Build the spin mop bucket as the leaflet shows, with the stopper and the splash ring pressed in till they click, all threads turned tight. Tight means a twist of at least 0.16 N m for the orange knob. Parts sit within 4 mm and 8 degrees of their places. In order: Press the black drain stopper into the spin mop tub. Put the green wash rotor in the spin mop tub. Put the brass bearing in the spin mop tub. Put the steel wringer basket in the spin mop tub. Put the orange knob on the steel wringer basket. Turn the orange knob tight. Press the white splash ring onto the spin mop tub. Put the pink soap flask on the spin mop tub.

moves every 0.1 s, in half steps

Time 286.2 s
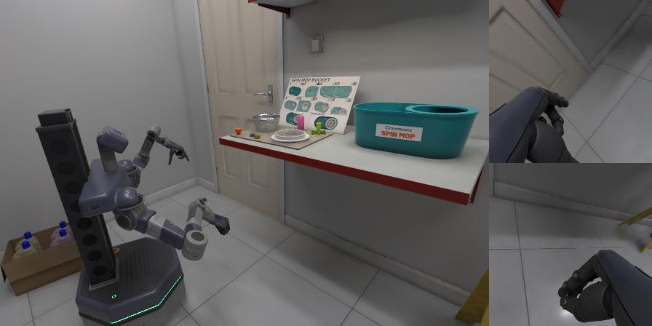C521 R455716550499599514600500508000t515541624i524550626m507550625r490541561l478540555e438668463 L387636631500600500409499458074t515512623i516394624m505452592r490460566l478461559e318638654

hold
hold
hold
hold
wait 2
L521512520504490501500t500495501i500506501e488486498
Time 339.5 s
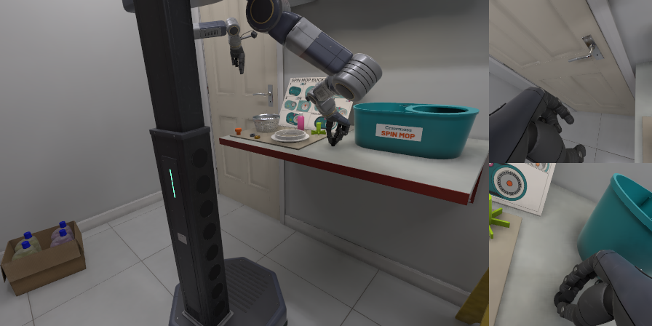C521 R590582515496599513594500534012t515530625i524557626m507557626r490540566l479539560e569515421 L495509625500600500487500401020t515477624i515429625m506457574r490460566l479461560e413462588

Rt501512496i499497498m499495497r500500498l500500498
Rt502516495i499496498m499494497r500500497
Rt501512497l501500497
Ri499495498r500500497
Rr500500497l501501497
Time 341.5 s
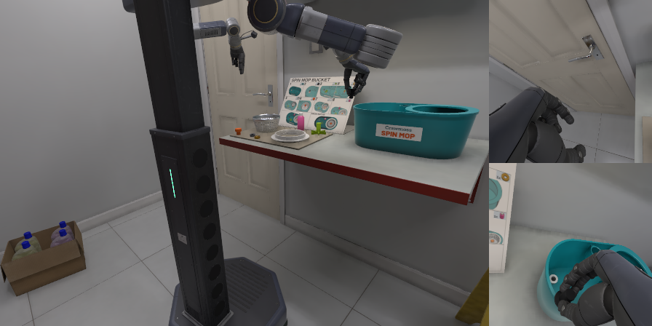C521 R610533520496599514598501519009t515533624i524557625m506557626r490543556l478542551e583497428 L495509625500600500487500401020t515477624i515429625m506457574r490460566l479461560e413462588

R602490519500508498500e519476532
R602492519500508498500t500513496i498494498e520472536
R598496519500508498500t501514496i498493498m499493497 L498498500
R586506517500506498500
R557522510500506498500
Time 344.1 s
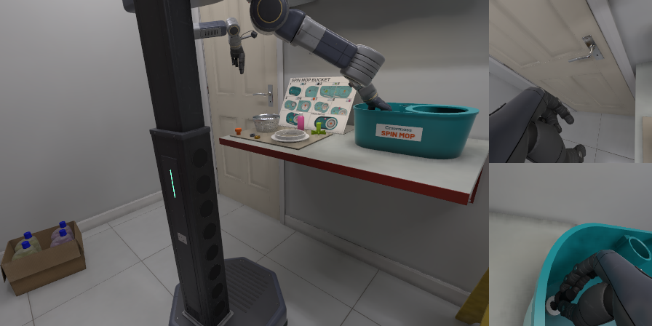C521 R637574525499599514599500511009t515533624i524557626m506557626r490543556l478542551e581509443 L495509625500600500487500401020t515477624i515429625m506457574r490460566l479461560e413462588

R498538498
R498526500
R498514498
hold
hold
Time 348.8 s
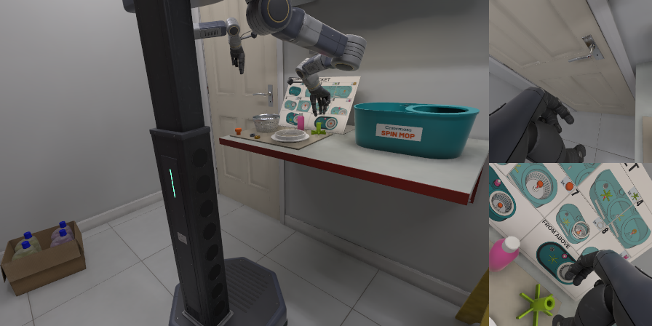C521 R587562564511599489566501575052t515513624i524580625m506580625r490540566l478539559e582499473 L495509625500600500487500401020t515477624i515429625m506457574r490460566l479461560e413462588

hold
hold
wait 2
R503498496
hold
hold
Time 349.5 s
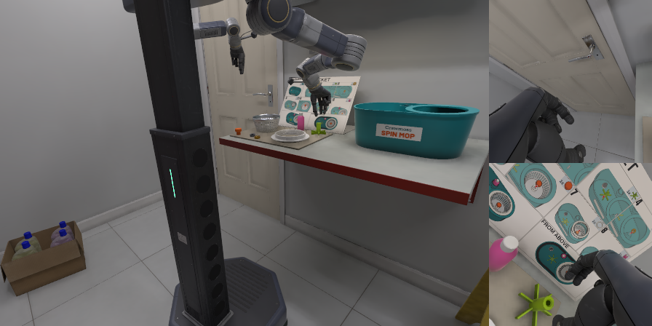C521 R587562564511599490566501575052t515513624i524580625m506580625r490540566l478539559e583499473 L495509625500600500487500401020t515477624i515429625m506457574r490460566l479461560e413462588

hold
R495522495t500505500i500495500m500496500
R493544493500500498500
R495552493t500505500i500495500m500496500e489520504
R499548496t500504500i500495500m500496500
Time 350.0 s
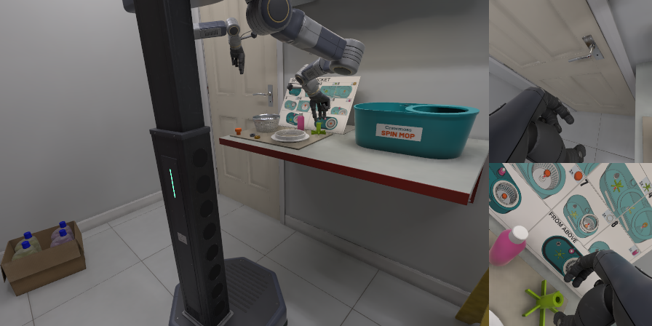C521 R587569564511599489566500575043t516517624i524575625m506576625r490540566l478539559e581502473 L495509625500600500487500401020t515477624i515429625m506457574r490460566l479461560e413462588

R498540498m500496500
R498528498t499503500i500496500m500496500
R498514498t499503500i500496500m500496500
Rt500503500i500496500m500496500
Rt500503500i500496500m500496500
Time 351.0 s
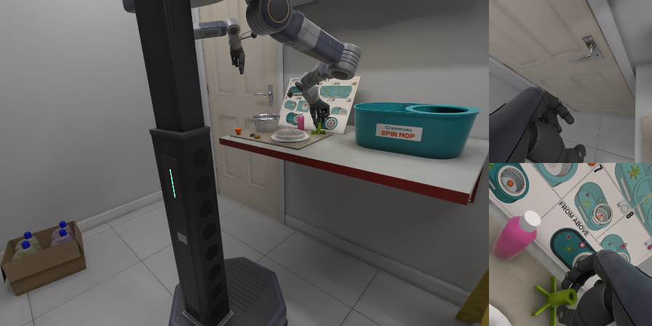C521 R587576564512599490566500575021t515527624i524562625m507563625r490540566l478539559e579505473 L495509625500600500487500401020t515477624i515429625m506457574r490460566l479461560e413462588

Ri500495500m500496500
Rt500499500i500499500m500496500
Ri499501500m500496500
Rt500504499i499498499m499500500
Rt501510498i499495499m500499499r500500498l501501499
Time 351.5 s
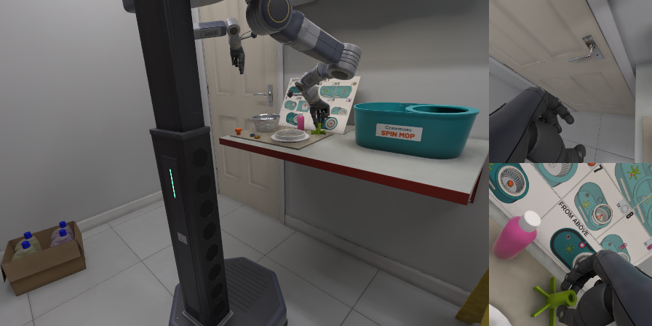C521 R587576564512599490566500575018t515527624i523560625m506559625r490540566l478539559e579505473 L495509625500600500487500401020t515477624i515429625m506457574r490460566l479461560e413462588

Rt501509498m500500499r500500497l501500497
R498494498t500507499m500498499l501500497
R498468498t500507499r500500497
R501436496i499495498r500500497l500500498e516470499
R503412494t501509498i499494498m500496499l500500498e523456496
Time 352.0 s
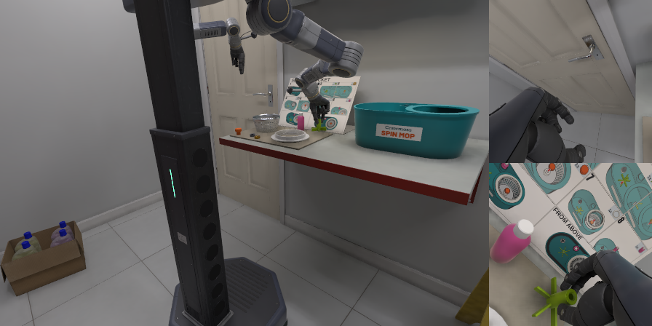C521 R586569564512599490566500575016t515529624i524559626m506560625r490540562l479539556e581502473 L495509626500600500487500401020t515477624i515429625m506457574r490460566l479461560e413462588

R508402491r500500497l500501498
R515400482l501501498
R523404473t501511497i499494498m500496498r500501497l500501498e522456475
R533412461i499493498m500495498l500501498e522458465
R543422451t502512497e520464453
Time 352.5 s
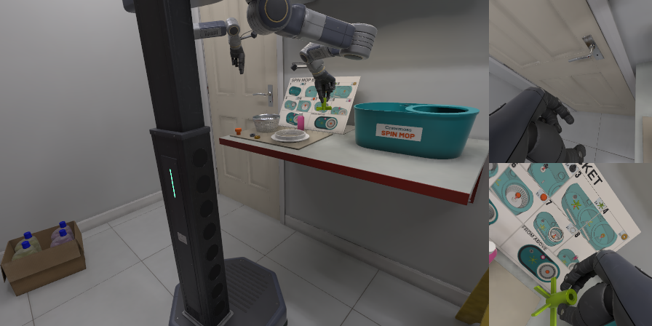C521 R592544558512599490566500575015t515529624i524559625m506560625r491541558l479541552e587491466 L495509626500600500487500401020t515477624i515429625m506457574r490460566l479461560e413462588

R552436442r499501499l500501499e518468442
R560448435500502500500l500501499e513474435
R565464430e508482430
R565474426r500501499e502490429
R568482424e497492433
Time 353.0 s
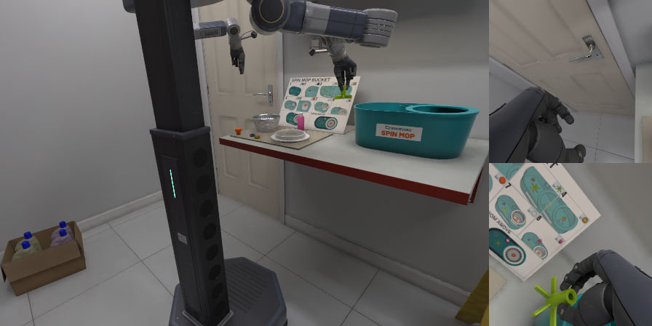C521 R608531541512599490567500574015t515529624i524559626m507559625r490542557l478542551e590485447 L495509625500600500487500401020t515477624i515429625m506457574r490460566l479461560e413462588

R568488424498502500500e493496434
R568490424e490496437
R568490424500502500500e488498441
R568490424e485498443
R567492426e486498453
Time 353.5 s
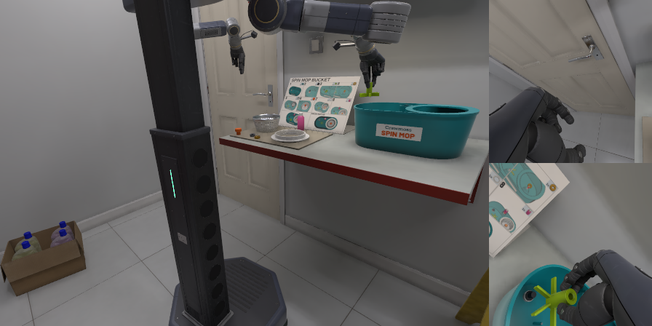C521 R627528520511599489568500573015t515529624i524559626m507559625r490542556l478542551e587484429 L495509625500600500487500401020t515477624i515429625m506457574r490460566l479461560e413462588

R565496430e486500461
R557504437500502500500e487504469
R535520459
R514530480
R503522494
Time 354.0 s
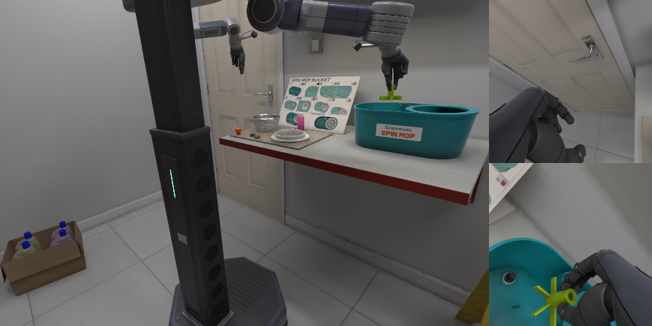C521 R640532507511599489569500573015t515529624i524559626m507559625r490542556l478542551e584486421 L496509625500600500487500401020t515477624i515429625m506457574r490460566l479461560e413462588

R498506498500500498500
hold
hold
hold
hold
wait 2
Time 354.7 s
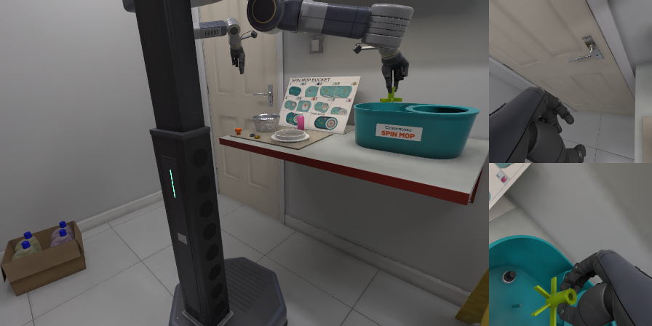C521 R640533507512599489569500573015t515529624i524559626m507559625r490542556l478542551e584487421 L495509625500600500487500401020t515477624i515429625m506457574r490460566l479461560e413462588

R496498499
hold
R498498500
hold
R498514500502500502500
R500544500503502505500
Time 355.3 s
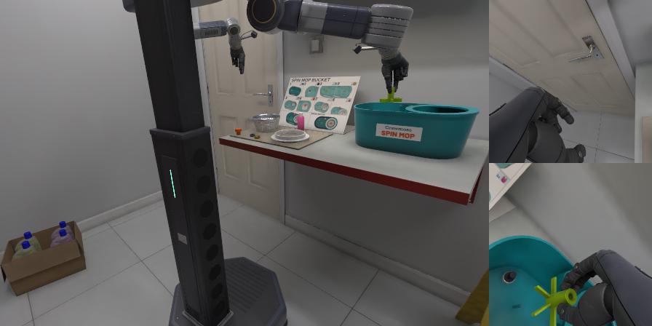C521 R640534507511599490569500573015t515529624i524559626m507559625r490542556l478542551e583487421 L495509625500600500487500401020t515477624i515429625m506457574r490460566l479461560e413462588

R502572500505502505500e493536507
R500588500e490542509
R498592498e488544510
R498586498
R498570498i498492497r500501500
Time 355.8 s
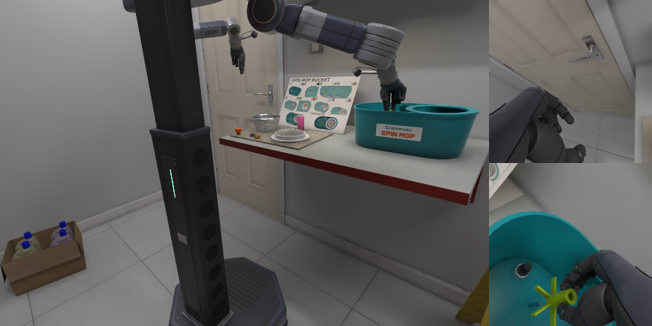C521 R640557507508599492569500572015t515529624i524559626m507559625r490542556l478542551e580499423 L496509625500600500487500401020t515477624i515429625m506457574r490460566l479461560e413462588

R496552499
R496538499
R498530500
R498532500
R498544498e498514512
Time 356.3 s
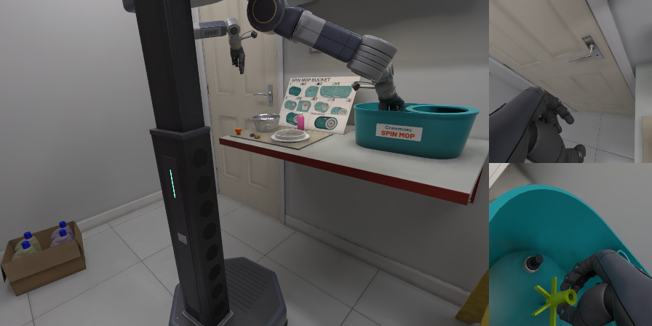C521 R640569507509599492569500572015t515529624i524559625m507559625r490543556l478542551e578505425 L495509625500600500487500401020t515477624i515429625m506457574r490460566l479461560e413462588

R498544498
R498534500
R496520499
hold
R498500498
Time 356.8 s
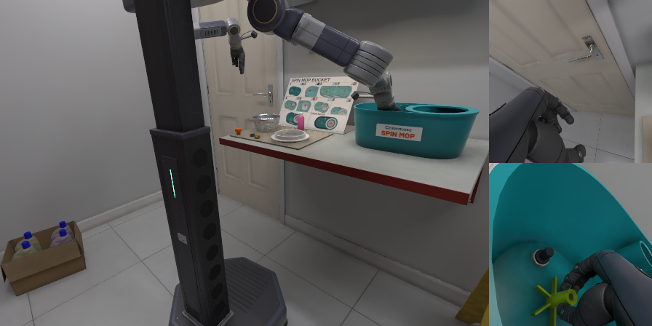C521 R640577507509599492569500572015t515529624i524558625m507559625r490543556l478542551e577507427 L495509625500600500487500401020t515477624i515429625m506457574r490460566l479461560e413462588

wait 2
R498498500t500506499i499496499m500498499
Rt500501500i500499500m500499500
Rt500499500i500502500m500502500
R498492498500498500500t500498500i500503500m500503500
R498464498500496500500t500497500i500504500m500504500
R498432498502494500500t500493500i500510500m500509500r500499502l500499501
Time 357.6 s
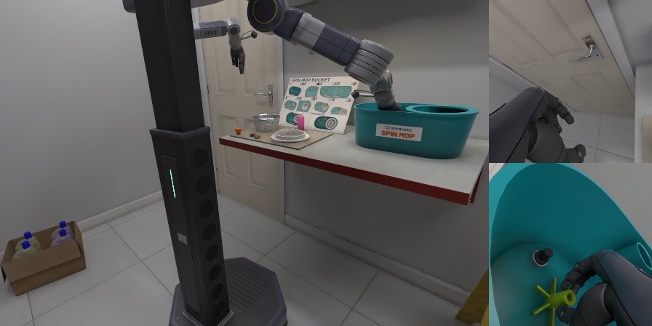C521 R640574507509599492568500573021t515526625i524562626m507562625r490543556l478542551e578506426 L495509625500600500487500401020t515477624i515429625m506457574r490460566l479461560e413462588

R496406499502490502500t500486500i500517500m500517500r500500504l500499503e517454483
R494396501502488502500t500484500i500519500m500519500r500499504l500499503e519446483
R483394505502486502500t500490500l501498506e517448485
R470400509502484502500r500497504e513454486
R448414518502482502500r500498504l500500503
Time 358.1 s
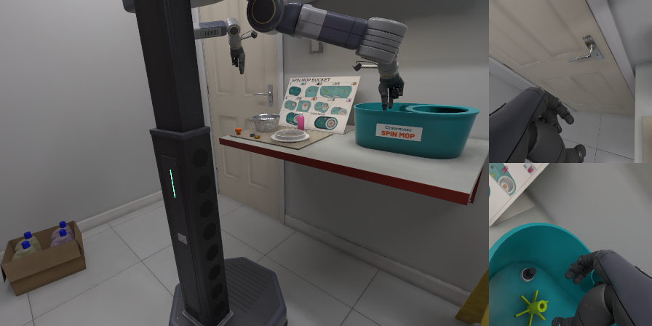C521 R637547508508600494559500581058t515510625i524583626m507583625r490541561l479539557e581493420 L495509625500600500487500401020t515477624i515429625m506457574r490460566l479461560e413462588

R431430527502482502500r500499504l500500502
R415456532501482504500
R405482536501484504500r500500502e504492503
R400504538502486502500
R403518536500486502500
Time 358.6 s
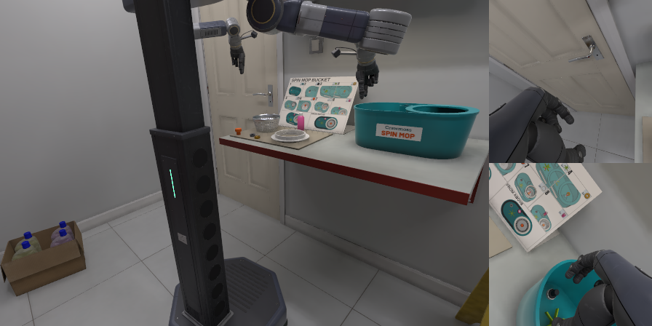C521 R614538518507600497546500589059t515510625i524583626m507584625r490540566l478539559e582491419 L495509625500600500487500401020t515477624i515429625m506457574r490460566l479461560e413462588

R403526536500488502500
R403528536502488502500e502524525
R402528538502488502500e503524529
R403528536502488502500e503528533
R403528536502488502500e503530541
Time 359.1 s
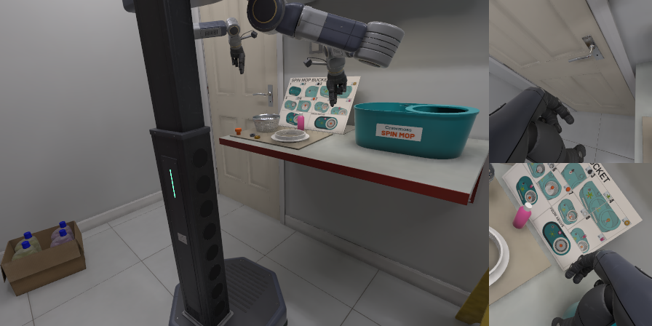C521 R587546528505600498535500594059t515510625i524583626m507584625r490540566l478539559e582498426 L495509625500600500487500401020t515477624i515429625m506457574r490460566l479461560e413462588

R405528536500488502500e502532545
R405530535500488502500e499534551
R403530536502488502500e497534554
R403528536502490502500e494534558
R403528534500490502500
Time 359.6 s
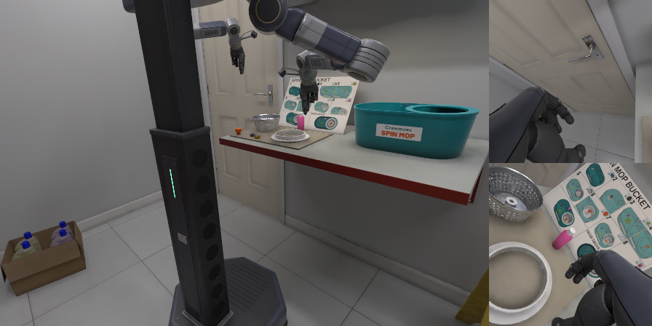C521 R561554538503600499525500597059t515510625i524583626m507584625r490540566l478539559e581507439 L495509625500600500487500401020t515477624i515429625m506457574r490460566l479461560e413462588

R405528535500488502500
R405528535502488502500
R405528536502488502500e478532567
R405530535502488502500e476526571
R405528535502488502500e470526572
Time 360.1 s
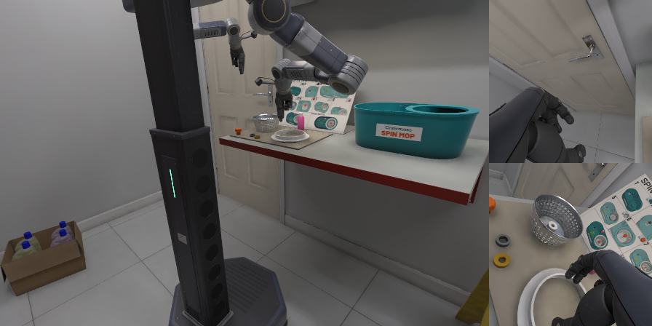C521 R535562549502600499514500599059t515510625i524583626m507584625r490540566l478539559e576516458 L495509625500600500487500401020t515477624i515429625m506457574r490460566l479461560e413462588

R405528535502488502500e466524571
R407526535502490502500e462522569
R415524532502490502500e461518562
R433520523500492502500e467512549
R453514514500494500500e476506534
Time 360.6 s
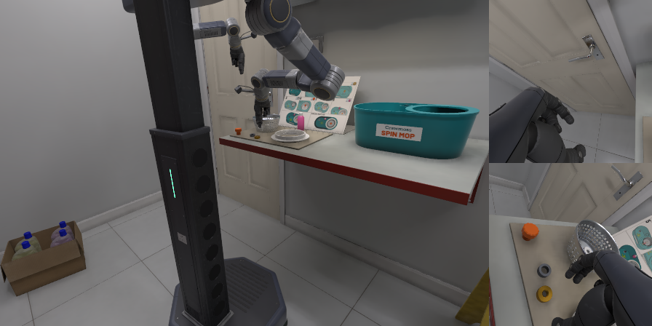C521 R512569558500600499504501600059t515510625i524583626m507584625r490540566l478539559e566521475 L495509626500600500487500401020t515477624i515429625m506457574r490460566l479461560e413462588

R475506506e487504516
Re497502504
R500500498502500502500
hold
hold
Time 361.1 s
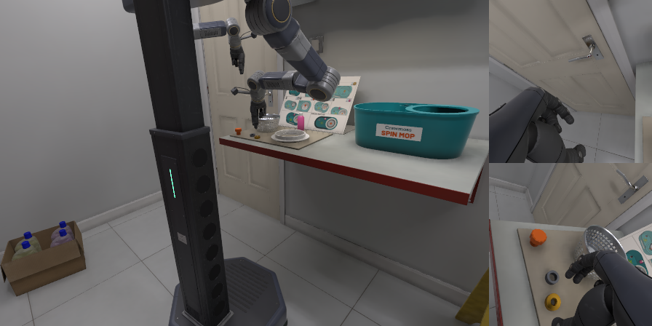C521 R508570559499600500503500600059t515510625i524583626m507584625r490540566l478539559e564522477 L495509626500600500487500401020t515477624i515429625m506457574r490460566l479461560e413462588

hold
hold
R503498496
hold
R503498496
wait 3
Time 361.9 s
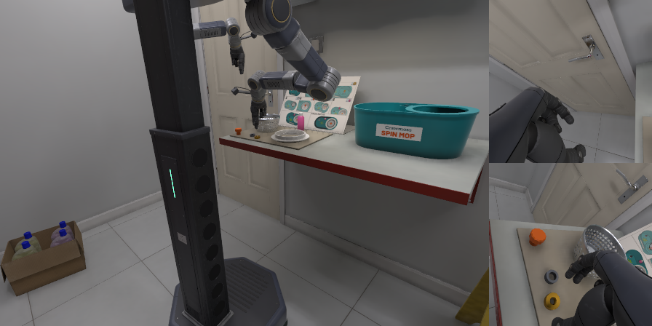C521 R509570559499600500503500600059t515510625i524583626m507584625r490540566l478539559e565522477 L495509626500600500487500401020t515477624i515429625m506457574r490460566l479461560e413462588

R504522503500500498500t500504500i500495500m500495500
R507544507
R505552505t500504500m500495500
R504550503t500504500i500495500m500495500e491510494
R502542500t500504500i500494500m500495500e492508497
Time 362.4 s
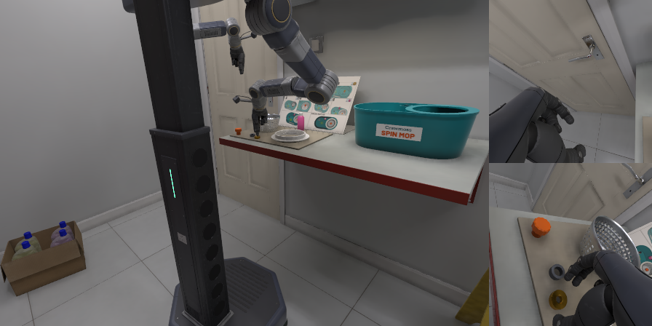C521 R510580561500600500503500600048t515515625i524578626m507578625r490540566l478539559e562524476 L495509626500600500487500401020t515477624i515429625m506457574r490460566l479461560e413462588

R500530498t500504500i500494500m500495500e492506497
R499516496t500505500i500494500m500495500e496504497
Rt500505500i500495500m500495500e500502500
Rt500506500i500494500m500495500
Rt501506500i500494500m500495500
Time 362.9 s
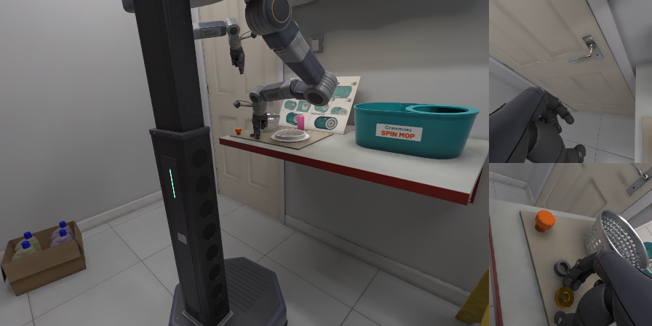C521 R510584561500600500503500600035t514519625i523568626m507569625r490540566l478539559e562525475 L495509625500600500487500401020t515477624i515429625m506457574r490460566l479461560e413462588

Rt501507499i500494500m500495500
Rt501508499i500494499m500495500
Rt500507499i500493499m500495500
Rt500501500i500499500m500495500
Rt500502500i500499500m500499500
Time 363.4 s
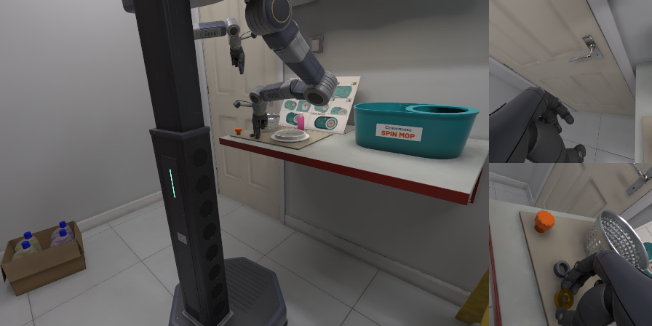C521 R510584561500600500503500600025t515523625i524563626m507562626r490540566l478539559e562525475 L495509626500600500487500401020t515477624i515429625m506457574r490460566l479461560e413462588

Rt501507499i499497499m500499499r500500499
Rt501512497i499495498m499497498r500500497l501500498
Rt501513497i499493498m499495498
Rr500500497l501501497
Rt501512497m500494498r500500497
R501498496500502500500i499493498r500500497l500500498
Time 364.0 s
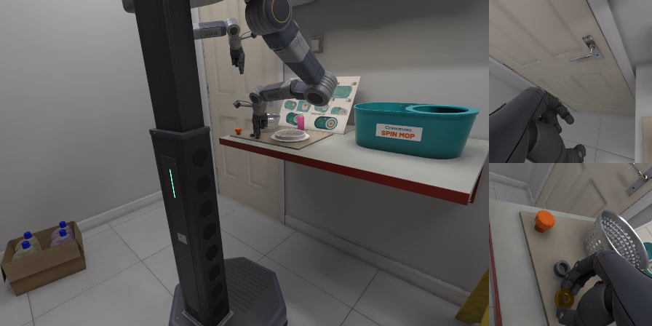C521 R510584561500600500503500600023t515525624i524563626m506562625r490540562l479540556e562525475 L495509625500600500487500401020t515477624i515429625m506457574r490460566l479461560e413462588

R505468495500506500500m500495498r500500497l500500498
R514432492500512500500
R535414488500516500500i498492498r500501497l500501498e525478496
R556416479500518500500e533474483
R580434473500518498500l500501498e537478464
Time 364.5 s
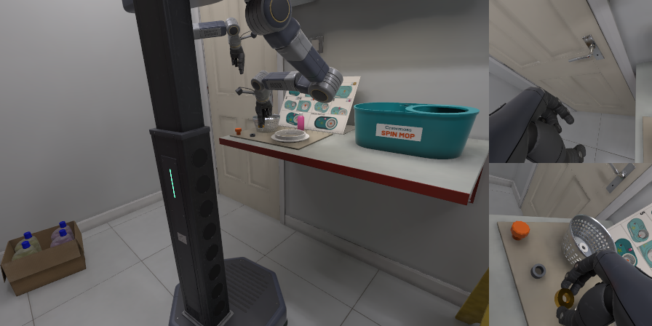C521 R517568559500600500514500599023t514525624i524562626m506562625r491540558l479541553e566522473 L495509626500600500487500401020t515477624i515429625m506457574r490460566l479461560e413462588

R593454467500518500500r499501498l500501498e537482448
R601466465500516500500
R603472465498516500500
R602474463498516500500r500502499e527480436
R600472462500516500500e525476435
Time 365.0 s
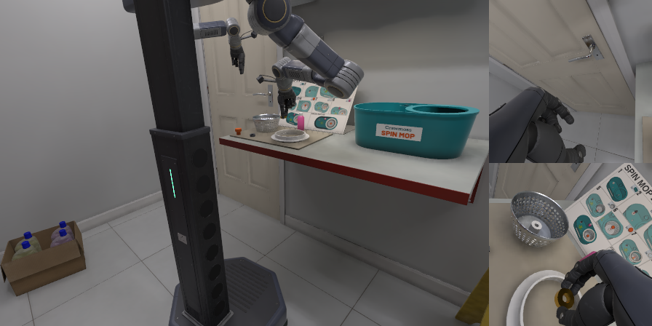C521 R544559550500600500530500595023t514525624i524562626m506562625r490542556l478542551e575517456 L495509625500600500487500401020t515477624i515429625m506457574r490460566l479461560e413462588

R600472458500516500500e519476436
R599472456500516500500e515476438
R597472454500516500500e510474439
R596470451500516500500e508474441
R596470449500516498500e504474442
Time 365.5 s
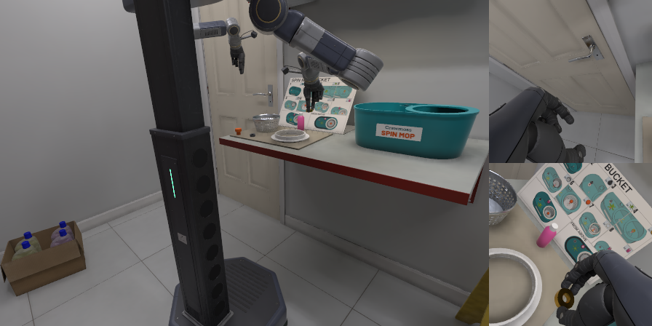C521 R571551538500600500544500590023t514525624i524562626m506562625r490543556l478542551e578511438 L495509625500600500487500401020t515477624i515429625m506457574r490460566l479461560e413462588

R592472447498516498500e501476445
R591472442498516500500e499476449
R591472440500516500500e496476451
R593472443500516500500e496476455
R591472442500516500500e496476463
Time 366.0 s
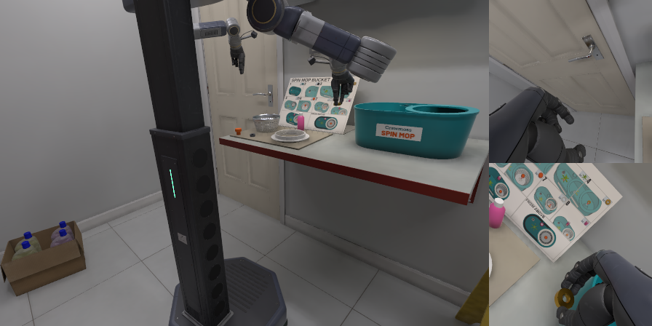C521 R597544523500600500557500582023t514525624i524562626m506562625r490543556l478542551e577504423 L495509625500600500487500401020t515477624i515429625m506457574r490460566l479461560e413462588

R591470442500516500500e497476467
R589470442500516500500e499476471
R589472442500516498500e500476478
R589472442500516498500e501478484
R591470440500516500500e504478490
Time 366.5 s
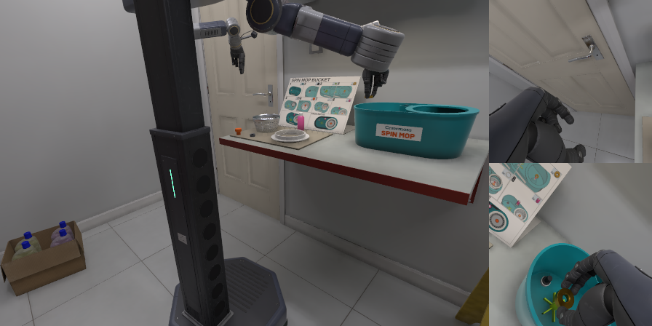C521 R622536507500600500569500573023t514525624i524562626m506562625r490543556l478542551e577498415 L495509625500600500487500401020t515477624i515429625m506457574r490460566l479461560e413462588

R589472442500516500500e507476495
R589472442500518498500e509476497
R589470442500516498500e511476504
R589470442500516500500e515474509
R589474442500516500500e518474515
